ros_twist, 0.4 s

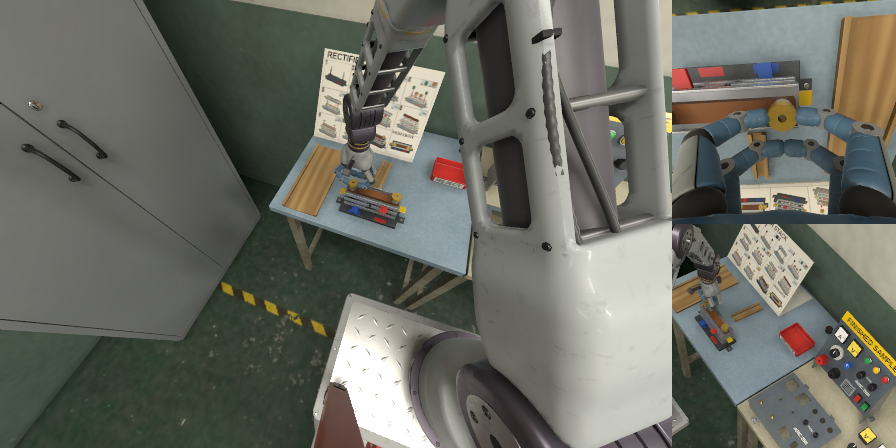R 660 302 917, 0 0 -100, 9 100 0, 23, tips 18 -21 131, 18 18 131, -18 6 127, -18 -7 127. Camera 187 210 1502, 46 15 -88, 31 -95 0

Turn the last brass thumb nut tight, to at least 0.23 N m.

twist: {linear: {x: -0.018, y: -0.033, z: -0.002}, angular: {x: 0.00, y: 0.00, z: -2.11}}
gripper: {position: 0.008}
thumb: {thumb_x: 0.001, thumb_y: -0.003, thumb_z: 0.002}
index: {index_x: 0.000, index_y: 0.005, index_z: 0.003}
middle: {middle_x: 0.000, middle_y: 0.002, middle_z: 0.001}
ring: {ring_x: 0.000, ring_y: -0.003, ring_z: 0.001}
